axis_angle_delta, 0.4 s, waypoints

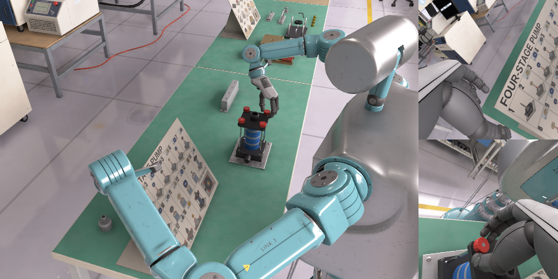R 439 -321 989, 0 1 -100, -89 46 1, 29, tips 15 25 124, 24 69 125, 7 69 125. L 506 386 1108, -5 -13 -99, -94 34 0, 44, tips 15 -6 124, 15 -87 125, 6 -44 74. Base. Camera -6 805 1783, 42 -67 -62, -85 -53 0

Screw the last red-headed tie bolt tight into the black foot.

right position: 0.0 -0.2 -0.1; rotation: -0.23 -0.05 0.97 3.4; gripper: 3.0; thumb: 0.0 0.0 0.0; middle: 0.0 0.0 0.0
left position: 0.0 0.0 0.0; gripper: 4.4; thumb: 0.0 0.0 0.0; index: 0.0 0.0 0.0; middle: 0.0 0.0 0.0
base: 0.0 0.0 0.0
